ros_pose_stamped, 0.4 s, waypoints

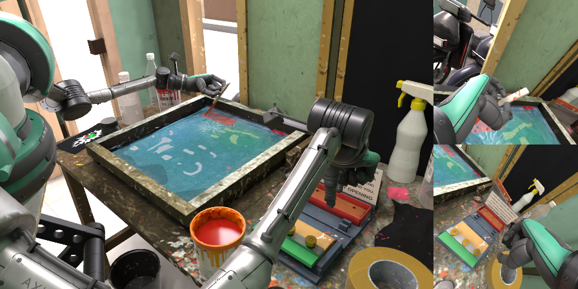R 599 -164 196, -1 1 -100, 78 62 0, 18, tips 15 23 124, 15 70 126, 6 43 74, -10 40 66, -22 39 59. L 601 501 143, 53 -74 -42, -83 -55 -9, 4, tips 18 -33 107, 18 -60 108, 7 -45 62, -10 -43 56, -22 -42 51. Base. Camera 277 -567 597, 22 83 -51, 95 -30 -7
right_pose: {position: {x: 0.5989, y: -0.1642, z: 0.1963}, orientation: {x: -0.435, y: -0.900, z: -0.002, w: 0.004}}
right_gripper: {position: 0.0183}
right_thumb: {thumb_x: 0.0152, thumb_y: 0.0233, thumb_z: 0.1243}
right_index: {index_x: 0.0153, index_y: 0.0701, index_z: 0.1257}
right_middle: {middle_x: 0.0061, middle_y: 0.0431, middle_z: 0.0736}
right_ring: {ring_x: -0.0098, ring_y: 0.0403, ring_z: 0.0659}
right_little: {little_x: -0.0215, little_y: 0.0389, little_z: 0.0594}
left_pose: {position: {x: 0.6009, y: 0.5010, z: 0.1431}, orientation: {x: 0.729, y: -0.421, z: 0.491, w: 0.223}}
left_gripper: {position: 0.0042}
left_thumb: {thumb_x: 0.0176, thumb_y: -0.0332, thumb_z: 0.1069}
left_index: {index_x: 0.0182, index_y: -0.0597, index_z: 0.1083}
left_middle: {middle_x: 0.0067, middle_y: -0.0452, middle_z: 0.0623}
left_ring: {ring_x: -0.0101, ring_y: -0.0433, ring_z: 0.0558}
left_little: {little_x: -0.0217, little_y: -0.0417, little_z: 0.0511}
base: {forward: 0.0000, left: 0.0000, turn_left: 0.000}

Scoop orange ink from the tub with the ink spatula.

right_pose: {position: {x: 0.5988, y: -0.1637, z: 0.1968}, orientation: {x: -0.434, y: -0.901, z: -0.003, w: 0.001}}
right_thumb: {thumb_x: 0.0150, thumb_y: 0.0234, thumb_z: 0.1243}
right_index: {index_x: 0.0152, index_y: 0.0698, index_z: 0.1257}
right_middle: {middle_x: 0.0058, middle_y: 0.0434, middle_z: 0.0740}
right_ring: {ring_x: -0.0099, ring_y: 0.0411, ring_z: 0.0657}
right_little: {little_x: -0.0210, little_y: 0.0389, little_z: 0.0591}
left_pose: {position: {x: 0.6307, y: 0.4445, z: 0.1422}, orientation: {x: 0.736, y: -0.422, z: 0.483, w: 0.217}}
left_gripper: {position: 0.0000}
left_thumb: {thumb_x: 0.0188, thumb_y: -0.0454, thumb_z: 0.1007}
left_index: {index_x: 0.0200, index_y: -0.0476, index_z: 0.1012}
left_middle: {middle_x: 0.0067, middle_y: -0.0444, middle_z: 0.0630}
left_ring: {ring_x: -0.0102, ring_y: -0.0435, ring_z: 0.0555}
left_little: {little_x: -0.0219, little_y: -0.0416, little_z: 0.0514}
base: {forward: -0.0002, left: 0.0005, turn_left: 0.000}
